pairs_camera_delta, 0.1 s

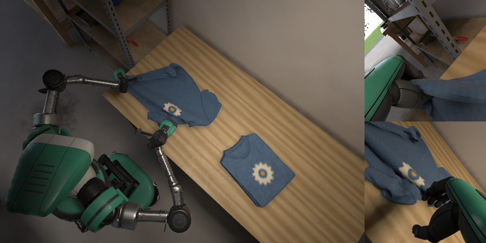R -89 51 1148, -1 31 95, 37 -88 29, 49, tips 15 15 125, 21 79 125, 4 79 125, -13 80 122, -28 82 109. L -376 -281 1390, -11 8 99, 42 91 -3, 0, tips 17 -40 125, 22 -53 126, 4 -47 125, -12 -47 122, -28 -49 109. Base. Camera 2077, 0 -31 -95

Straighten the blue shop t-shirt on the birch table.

R: position x=-3 y=-5 z=+14 rotation rx=+2.0 ry=-0.2 rz=-2.1 grip=+1 thumb thumb_x=+0 thumb_y=+0 thumb_z=+0 index index_x=+0 index_y=+0 index_z=+0 ring ring_x=+0 ring_y=-1 ring_z=+0 little little_x=+0 little_y=+0 little_z=+0 | L: position x=+0 y=+0 z=+0 thumb thumb_x=+5 thumb_y=-45 thumb_z=-29 index index_x=-4 index_y=+30 index_z=-16 middle middle_x=+1 middle_y=+11 middle_z=-7 ring ring_x=+0 ring_y=+0 ring_z=+0 | base forward=+0 left=+0 turn_left=+0.0
